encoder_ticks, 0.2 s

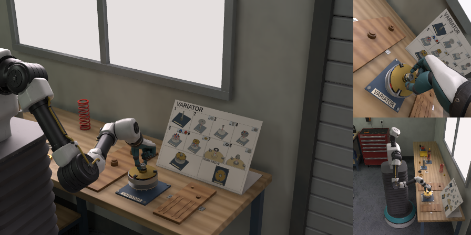R joints -19 40 119 23 -60 19, 372 -370 119, 0 -6 -100, 100 3 0, 18, tips 15 24 124, 16 70 126, 6 43 74, -10 41 64, -22 40 58. Torso joints 439. Base. Camera -1043 -1230 1028, 82 41 -40, 45 -89 0
1834,2502,3404,2305,1368,2265,18,15,24,124,16,70,126,6,43,74,-10,41,64,-22,40,58,439,0,0,2048

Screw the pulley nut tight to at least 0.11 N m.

1802,2606,3400,2493,1480,1949,18,15,24,124,15,70,126,6,44,74,-10,41,65,-22,40,59,439,0,0,2048
